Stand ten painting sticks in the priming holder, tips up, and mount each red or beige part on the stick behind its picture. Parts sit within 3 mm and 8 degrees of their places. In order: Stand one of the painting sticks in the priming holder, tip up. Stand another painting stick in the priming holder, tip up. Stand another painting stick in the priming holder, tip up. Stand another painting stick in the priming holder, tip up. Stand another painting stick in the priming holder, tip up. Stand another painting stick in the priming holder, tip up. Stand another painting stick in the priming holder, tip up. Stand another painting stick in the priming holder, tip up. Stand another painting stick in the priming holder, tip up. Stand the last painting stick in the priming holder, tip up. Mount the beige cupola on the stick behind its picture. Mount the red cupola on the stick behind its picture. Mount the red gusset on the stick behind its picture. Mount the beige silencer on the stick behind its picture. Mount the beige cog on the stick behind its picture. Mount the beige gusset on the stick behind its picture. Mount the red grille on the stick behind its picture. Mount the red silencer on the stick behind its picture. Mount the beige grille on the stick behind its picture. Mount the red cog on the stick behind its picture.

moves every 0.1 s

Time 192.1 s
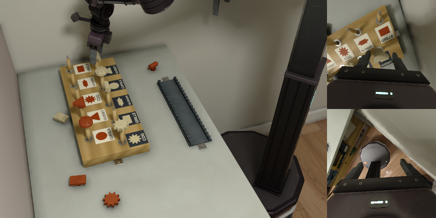C544 R555703608500600500547500588110e645662602 L435721548480598504519500598064e493626490

L502490500e497493500
L503480497
L505472485500499500500
L508468472500498500500
L509465464
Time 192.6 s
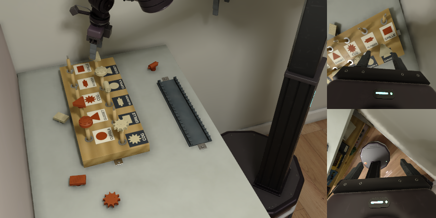C544 R555703608500600500547500588110e645662602 L437711541480598504518500598064e493620481

L509466461500498501500
L509468460
L510469460500498500500
L510470459500498500500
L510471459500498500500
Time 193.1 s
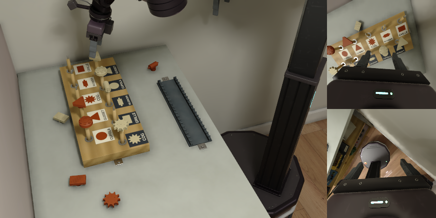C544 R555703608500600500547500588110e645662601 L441693519478598503514500599064e501610460

L510473460500498500500
L510476462499498500500
L508484470
L506492480500499500500
L503499490
